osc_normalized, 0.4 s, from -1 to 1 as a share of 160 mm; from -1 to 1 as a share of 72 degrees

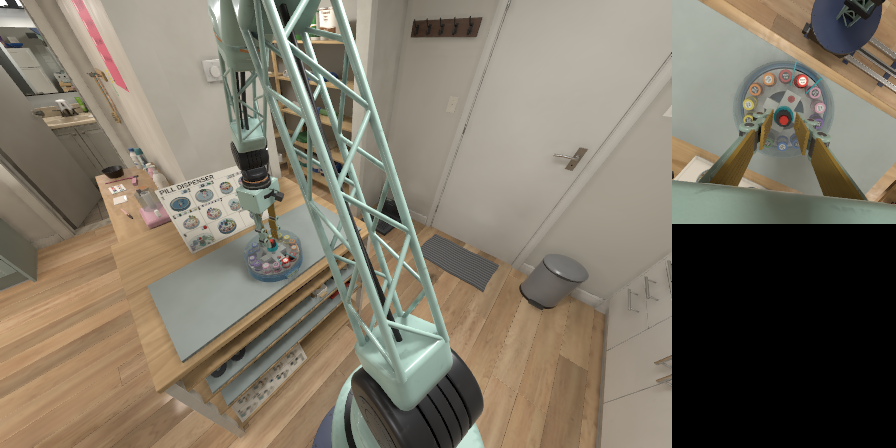R 680 -118 148, 0 0 -100, -38 93 0, 44. Base. Camera 41 150 746, 55 -54 -64, -70 -71 0

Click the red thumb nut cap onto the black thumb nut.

[0.000, 0.000, 0.075, 0.000, 0.000, 0.000, 0.50, 0.000, 0.000, 0.000]
